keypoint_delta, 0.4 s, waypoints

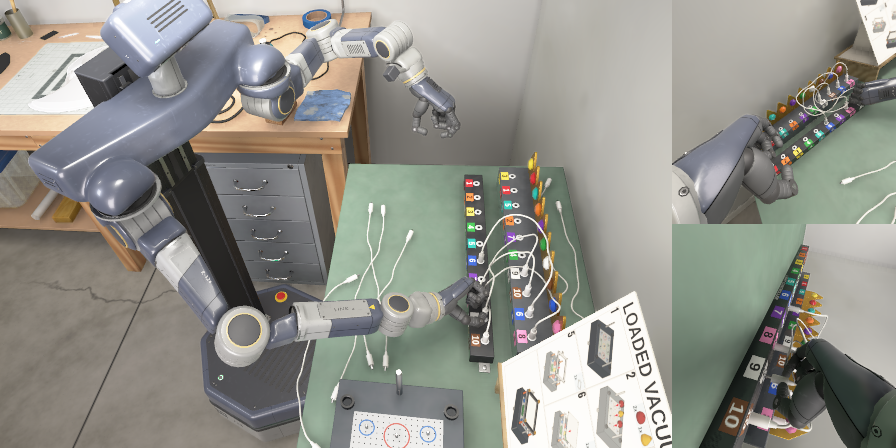R 228 971 577, 85 46 -28, 34 -7 94, 1, tips 18 34 106, 19 56 108, 6 45 63, -10 43 56, -22 42 51. L 147 772 936, -9 97 -24, -93 0 36, 16, tips 17 -25 106, 17 -69 108, 6 -43 74, -10 -41 66, -21 -39 59. Base. Camera 1032, -8 74 66, 99 11 0

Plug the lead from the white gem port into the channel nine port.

R501505500501499505498500496t500506497i501494497m500500500r499500500l501499501 L500500500496500501504500498t500501500i500500499m500500500r500500500l500500500
